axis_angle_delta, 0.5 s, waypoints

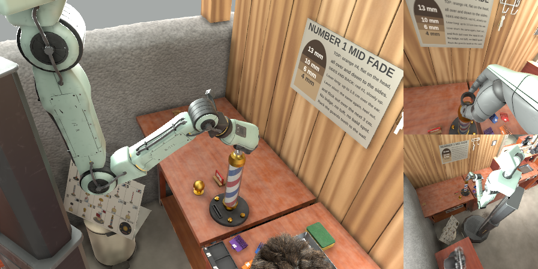R 464 -295 1123, 42 20 -88, 44 -90 0, 22, tips 21 26 149, 20 81 150, 9 54 76, -13 52 67. Base. Camera -323 -574 1836, 68 37 -64, 51 -86 5

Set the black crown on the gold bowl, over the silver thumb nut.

position: 0.0 0.0 -0.3; rotation: 0.00 0.99 -0.12 0.3; gripper: 0.8; thumb: -0.1 0.3 -0.1; index: 0.0 -0.3 -0.1; middle: 0.0 -0.1 0.4; ring: 0.0 -0.2 0.4
base: 0.0 0.0 0.0
